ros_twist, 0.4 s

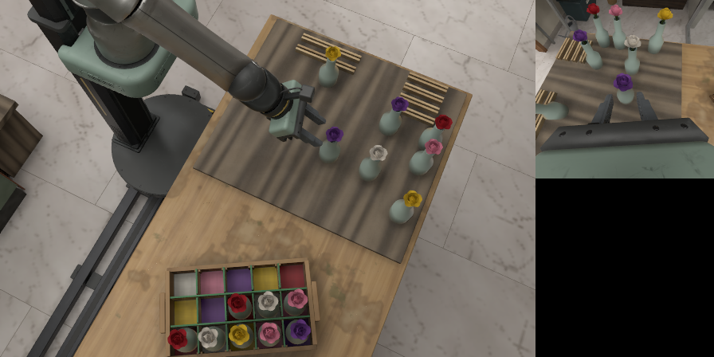R 573 -70 991, 65 17 -74, 25 -97 0, 42. Base. Camera 665 -517 1946, -14 30 -94, 91 42 0

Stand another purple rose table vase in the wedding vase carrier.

twist: {linear: {x: 0.082, y: 0.021, z: -0.094}, angular: {x: 0.00, y: 0.00, z: 0.00}}
gripper: {position: 0.042}
cmd_vel: {linear: {x: 0.000, y: 0.000}, angular: {z: 0.000}}
